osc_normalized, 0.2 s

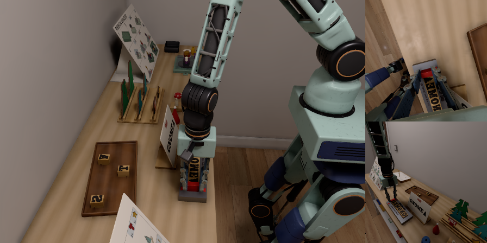R 395 158 854, 0 -1 -100, 100 0 0, 33. Base. Camera 406 771 1489, 4 -82 -57, -100 -6 3

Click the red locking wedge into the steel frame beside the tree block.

[0.000, 0.000, -0.039, 0.000, 0.000, 0.000, 1.00, 0.000, 0.000, 0.000]
